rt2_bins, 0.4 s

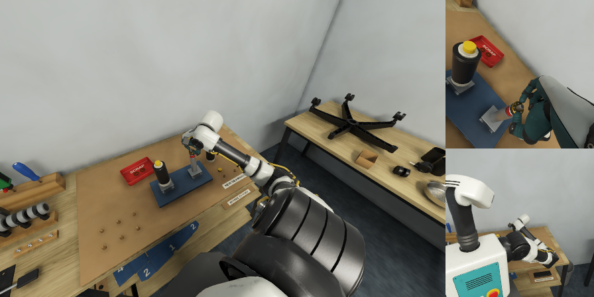R 475 -389 187, 0 0 -100, 100 0 0, 11, tips 18 29 107, 18 64 108, 6 45 63, -10 43 56, -22 41 51. Base. Head -51 42. Camera 63 -70 701, 43 -57 -69, -78 -62 3

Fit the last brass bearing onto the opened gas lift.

0 128 128 123 127 127 128 255 128 128 128 128 128 128 128 128 128 128 128 128 128 128 128 128 128 128 128 128
